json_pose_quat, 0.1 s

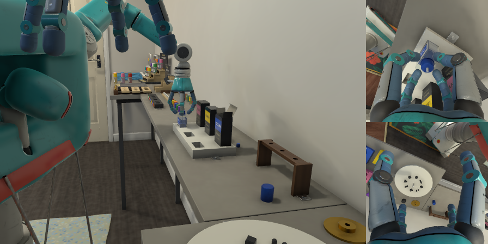R 294 -140 324, 0 0 -100, 0 100 0, 126, tips 0 -73 123, 72 0 123, 0 72 123, -72 0 123. L 264 634 86, 0 -1 -100, -12 99 -1, 34, tips 0 24 124, 24 0 123, 0 -23 123, -24 0 123. Base. Camera 424 -423 321, -14 96 -25, 99 15 1
{"right": {"position": [0.294, -0.140, 0.324], "rotation": [0.001, 0.000, -1.000, 0.000], "gripper": 0.126, "thumb": [0.000, -0.073, 0.123], "index": [0.072, 0.000, 0.123], "middle": [0.000, 0.072, 0.123], "ring": [-0.072, 0.000, 0.123]}, "left": {"position": [0.264, 0.634, 0.086], "rotation": [0.001, -0.060, 0.998, -0.007], "gripper": 0.034, "thumb": [0.000, 0.024, 0.124], "index": [0.024, 0.000, 0.123], "middle": [0.000, -0.023, 0.123], "ring": [-0.024, 0.000, 0.123]}, "base": [0.000, 0.000, 0.000]}

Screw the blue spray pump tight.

{"left": {"rotation": [-0.001, -0.287, 0.958, -0.009], "middle": [0.000, -0.024, 0.123]}}
